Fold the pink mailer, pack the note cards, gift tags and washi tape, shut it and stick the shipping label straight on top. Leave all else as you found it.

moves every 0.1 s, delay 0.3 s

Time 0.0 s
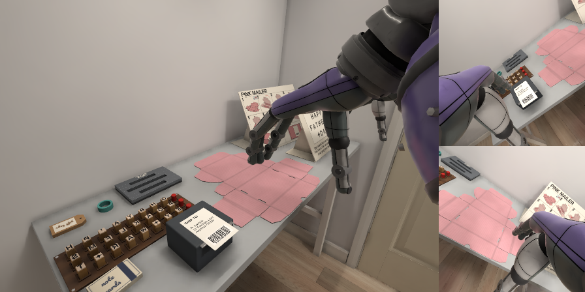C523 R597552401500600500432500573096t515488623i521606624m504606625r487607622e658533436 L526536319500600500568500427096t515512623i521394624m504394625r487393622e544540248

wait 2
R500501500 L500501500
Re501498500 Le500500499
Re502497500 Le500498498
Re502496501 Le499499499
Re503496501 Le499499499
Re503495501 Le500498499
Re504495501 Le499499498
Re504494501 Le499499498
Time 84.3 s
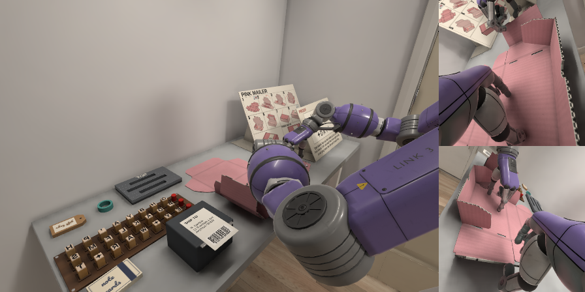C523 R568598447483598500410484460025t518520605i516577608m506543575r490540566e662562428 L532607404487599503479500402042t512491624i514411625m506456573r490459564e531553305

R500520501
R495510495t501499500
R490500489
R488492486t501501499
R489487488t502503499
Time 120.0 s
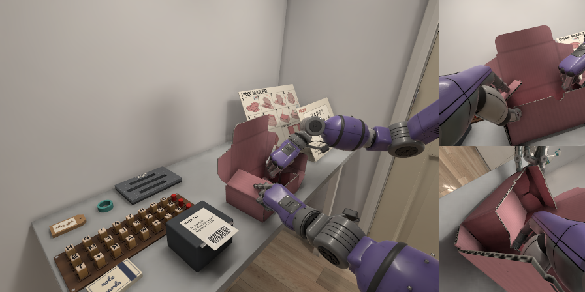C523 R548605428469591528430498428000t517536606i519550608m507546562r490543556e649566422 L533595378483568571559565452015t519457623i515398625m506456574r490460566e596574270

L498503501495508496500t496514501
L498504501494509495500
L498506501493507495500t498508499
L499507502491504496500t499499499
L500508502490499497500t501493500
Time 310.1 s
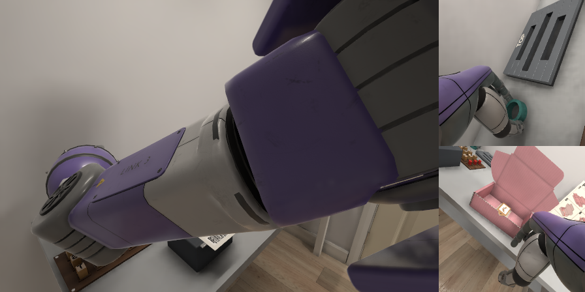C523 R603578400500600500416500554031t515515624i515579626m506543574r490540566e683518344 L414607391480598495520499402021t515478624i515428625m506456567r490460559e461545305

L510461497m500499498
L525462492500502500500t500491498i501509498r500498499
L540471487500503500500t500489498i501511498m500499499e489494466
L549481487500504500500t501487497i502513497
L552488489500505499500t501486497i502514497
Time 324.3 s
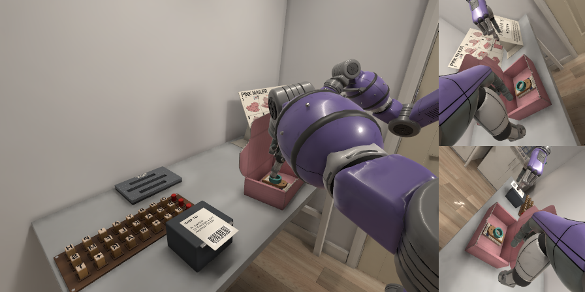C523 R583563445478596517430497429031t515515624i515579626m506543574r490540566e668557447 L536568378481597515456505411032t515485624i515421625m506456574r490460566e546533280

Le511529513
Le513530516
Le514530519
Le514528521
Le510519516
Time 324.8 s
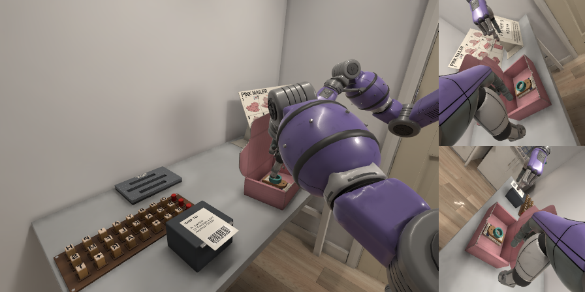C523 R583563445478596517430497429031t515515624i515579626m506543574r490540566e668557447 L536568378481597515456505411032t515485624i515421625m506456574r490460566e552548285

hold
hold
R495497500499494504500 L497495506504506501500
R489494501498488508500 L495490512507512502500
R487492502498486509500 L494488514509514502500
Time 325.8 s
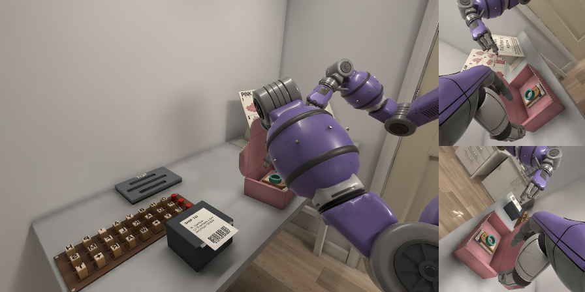C523 R576559446461592506451485414031t515515624i515579626m506543574r490540566e662556447 L533562386484592534435516426032t515485624i515421625m506456574r490460566e553555298

R487493502498486508500 L493489514508514502500
R486493502498486508500 L492489514509514502500
R482495503499488507500 L490491517508512502500
R477497505499491505500 L487494521506509502500
R468500508500495503500 L482499529503505501500
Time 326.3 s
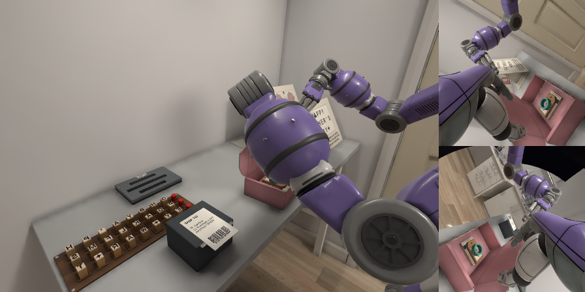C523 R568554447447584490479476405031t515515624i515579626m506543574r490540566e653553448 L530555394493585553417524450032t515485624i515421625m506456574r490460566e549553308

R463502508 L479502533
R475502506 L486502522
R492501502 L495501507
hold
hold
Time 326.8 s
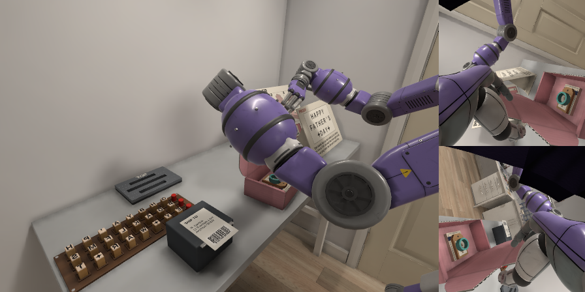C523 R554554450444581484490474404031t515515624i515579626m506543574r490540566e638545448 L522554408497581558412526460032t515485624i515421625m506456574r490460566e545546324

R500508501 L499508500500501500500
R499516501 L499516501
R500519501 L500519501500501500500
R500519501499501500500 L500518500500501500500
R500519501 L500519500500502500500
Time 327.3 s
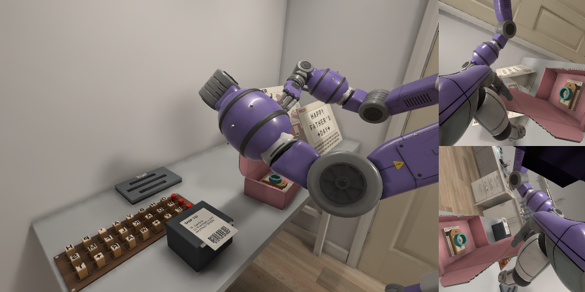C523 R553558450444581485489475404031t515515624i515579626m506543574r490540566e638546447 L522558409497581558412526460032t515485624i515421625m506456574r490460566e546547324

R500517500500501499500 L500518501499501500500
R500511499501507500500 L501511501500494501500
R501504497501513500500 L503505501500487501500
R502500496500515501500 L504501500500485501500
R501500496500515501500 L504500501501485500500t501500500
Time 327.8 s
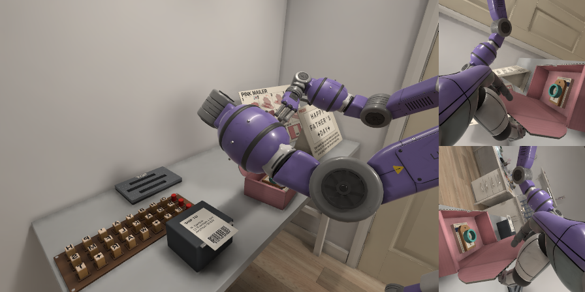C523 R553566451444582486487474404032t515514624i515579626m506543574r490540566e641550445 L522566409498582558412525461032t515486624i515421625m506456574r490460566e548551323

R501501497500516501500r500501500 L503500500501484500500t502500500
R502501497500516501500t502501500 L504500499501484500500
R503501496500516501500t503501500 L505500498501484500500
R504501496499515500500 L505501498501485500500t503499500
R503501497499515500500t504501500 L504501498500485499500r500499499
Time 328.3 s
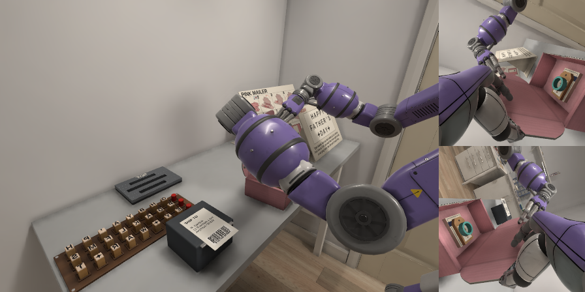C523 R553567449441581505458475413033t513514624i515579626m506543574r490541566e651559442 L523567409479581555428525435033t513487624i515421625m506456574r490460566e554558314

R503501497500516500500i500500499 L504501499500484499500t504499500
R502501496500516500500t505500500 L505502499500484500500
R502501494499516501500 L506502500500484500500t505499501i499501500
R501501494499516501500t505500501 L506502501500484500500r500501501
R500501494500515500500i499499500 L506501502501485500500t505499501
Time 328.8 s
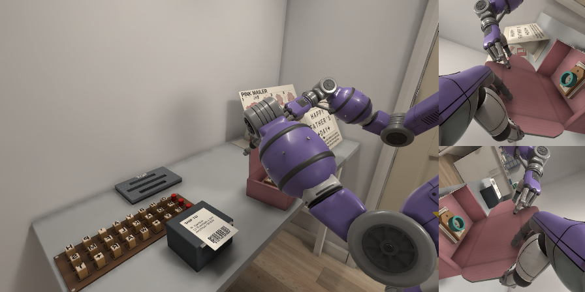C523 R555567448445581521435474429032t514515624i516580625m506543574r490541566e658565437 L525567408464581547449525418033t513486624i516420625m506456574r490459565e560564308

R500501496500510500500 L504501502501490500500
Li499500500
hold
Ri499500501
hold
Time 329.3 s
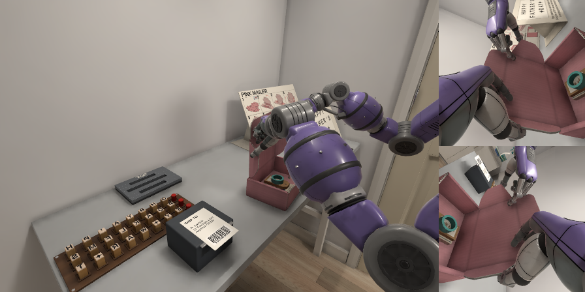C523 R556567446450581531422473444032t516514625i515579625m506543574r490541566e660569431 L527567408455580540467526409031t516485625i515421625m506456574r490460566e565568309

R499501500500501500500t502500499 Lt503500499
R499501498500504500500 L501501501500496499500t502500499
R499501497500507500500 L503501502500493499500
R499501496500507500500 L504501502500492500500i499499501
R499501495500508500500t501501500i499502499 L504500502500492500500i499498501
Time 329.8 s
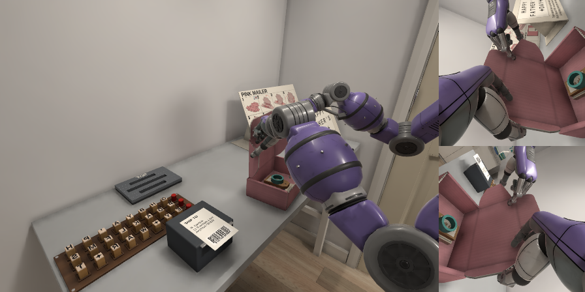C523 R556567445451581533420473446031t516514624i515578626m506543574r490541566e660570431 L528567408455581538470526408032t516486624i515422625m506456574r490460566e566568309

R498501495500508500500 L504500503500492500500
R498500495500508500500i499503499 L504500504500492500500i500497500
R498500494500508500500 L505500505500492500500i500496500
R497500492500508500500i500504500 L506501505500492500500
R496500491500507500500t502501501 L507501506500493500500t502498501i500495500
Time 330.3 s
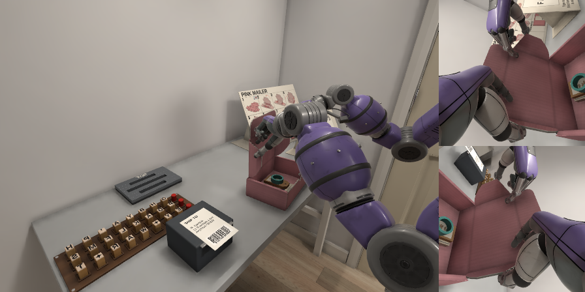C523 R555567444455581539414473457032t515514624i514577625m506543574r490541566e658572425 L529567409450581532482526405032t516486624i514423626m506457574r490460566e570571312

R496500492500506501500i500504501 L507500507500494500500
R497500495500504501500t502502501i500504501e498501496 Le509504510
Re499500501 L502500503t502497500
Rt503503500 L501500501500499500500i500498499
hold
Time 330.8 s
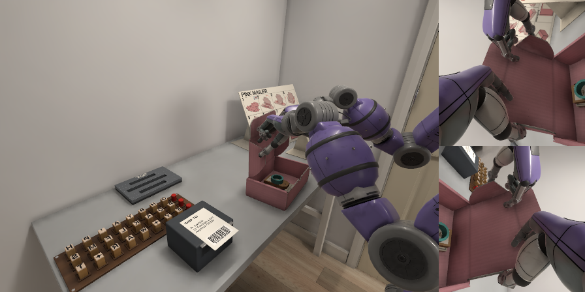C523 R554567440460580544410473467033t514513625i515579625m506543574r490541566e655575420 L532567411447581526493526404034t515487625i515420626m506457574r490460566e576574318

L500500501
Rt503503499 Lt501497499
Lt501496499i500501500
Rt501501499i500498500 L500500500500501500500t501490499i501510500m500500499r500500498
R500500500499497500500i500495500 L500500499501503499500t501476496i502523497m500500497r500500497
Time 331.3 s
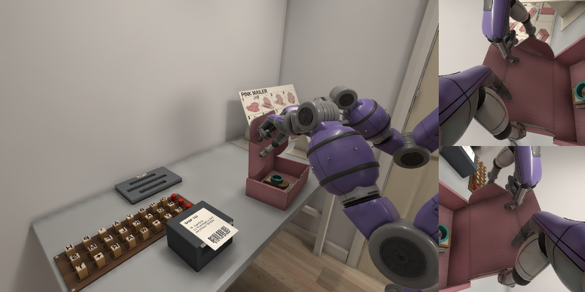C523 R554567440460580544410473467032t515514625i515580626m506543574r490541566e655575420 L532567411447581526494526404034t515486625i515419625m506457574r490460566e576575319

R501500500498493500500t499500500 L500500497501506499500t503463489i504535490r500500497
R502501501498492500500i500494500 L500500497501507499500t504464487i504532488m500500497r500500497
R502501501498492500500t500501501i500494500 L499500497501508499500t504470487i504524489m500500497r500500497
R502501501498492500500t501501500i500494500 L499500497501508498500t503478491i503517493m500500497r500500497
R502501502498492500500i500494500 L499499498501508498500t503485495i502511496m500500497r500500497
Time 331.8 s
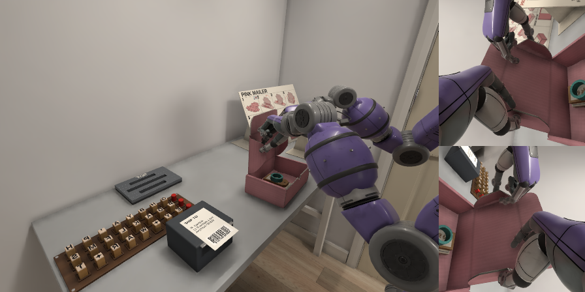C523 R554568440456581538413472459031t514512624i515574626m506543574r490541566e657573423 L532568410450581531485528405000t515460619i518447619m506456571r490460563e574574315

R502501502498492500500i500494500 L499500498501507498500t502493498i501505499m500500497r500499497
R502500502498492500500i500494500 L499501497501507498500t503495499i501503499m500500497
R502500501498492501500t501501500i500494499 L500500497501508499500t502491498i501508498m500500497r500499497
R502501501498492501500i500494499 L500500497501508499500m500500497r500499498
R502501501498492500500i500494500 L499501497500508498500t502489497i501509497
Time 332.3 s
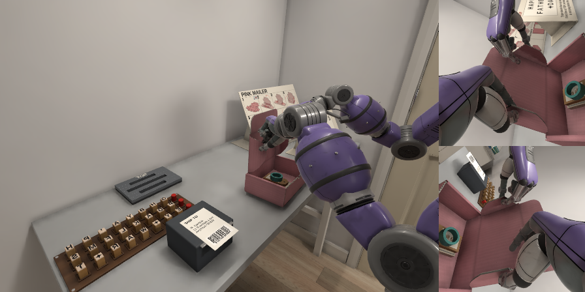C523 R555568440451582529420470449028t514512624i515566626m506543574r490541566e660571429 L532568409457582538474530408000t515460621i517446621m507456567r490459558e569571311

R501501502499492500500 L499500498500507498500t503488496i502510496m500499498r500499499
R501501502499492500500i500496500 L499500498501507498500t503487496i502511496r500499499
R501500501498492500500i501494500 L500500498501508498500m500499499
R502500501498492500500 L499501497501508499500
R502501502498493500500i501495500 L499501497501507499500t502486495i502512495
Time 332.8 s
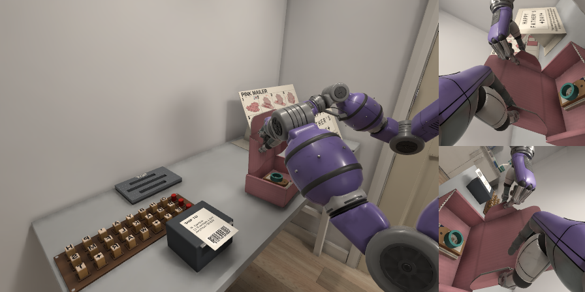C523 R556568441446582518429468437024t514511624i516558625m506543574r490541566e661568434 L532568408467583546461532414000t515460622i517447623m507455563r490457556e565568308

R501500501499496500500t501510500i501493498 Li502513495
R500500500t503526496i504480490m500500497r500500497
Rt504541489i507469480 L500499500500501500500t503484494i502515493
Rt504540486i507472479m500500497r500500497 Lt502486494i501513494
Rt504534486i505477484m500500497r500500497 Lt502481492i501516492
